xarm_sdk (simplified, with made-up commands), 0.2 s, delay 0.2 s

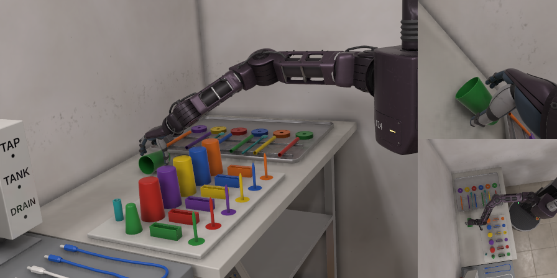R 624 -456 45, 9 -31 -95, 72 -63 27, 71, tips 13 -2 105, 20 81 105, 5 81 105, -8 33 55, -18 33 50. Base. Camera 734 1110 555, -17 -94 -29, -98 20 -9
arm.set_servo_cartesian([624.0, -456.0, 44.7, 163.9, 9.5, 46.1])
arm.set_gripper_position(745)
arm.move_thumb(12.6, -2.4, 104.8)
arm.move_index(20.2, 80.8, 105.4)
arm.move_middle(5.4, 80.8, 105.2)
arm.move_ring(-8.4, 33.5, 54.9)
arm.move_little(-17.9, 33.2, 49.7)
base.move(0.0, 0.0, 0.0)

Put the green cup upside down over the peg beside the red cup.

arm.set_servo_cartesian([614.2, -465.6, 48.4, 163.9, -8.1, 51.4])
arm.set_gripper_position(743)
arm.move_thumb(12.6, -3.1, 104.6)
arm.move_middle(5.4, 81.5, 105.2)
arm.move_ring(-8.4, 33.5, 55.9)
arm.move_little(-17.4, 33.3, 49.2)
base.move(0.0, -0.1, 0.0)
